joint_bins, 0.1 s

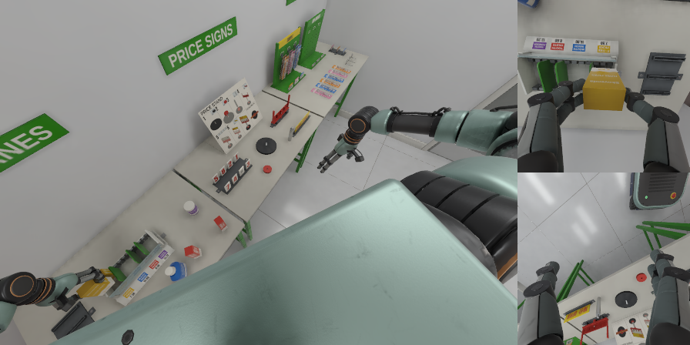R joints -31 88 105 79 -60 -73, 357 -508 291, 0 0 -100, 0 100 0, 126, tips 0 -75 146, 12 74 147, -12 74 147. L joints -21 58 91 57 -70 -59, 330 527 185, 0 0 -100, -50 87 0, 47, tips 0 32 145, 12 -32 147, -12 -32 146. Torso joints 945. Base. Camera 114 -28 911, 47 -21 -86, -42 -91 0

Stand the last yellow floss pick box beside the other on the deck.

128 128 128 128 128 128 255 128 128 128 128 128 128 128 128 128 129 125 126 124 130 129 65 128 128 128 128 128 128 128 128 128 128 128 128 128
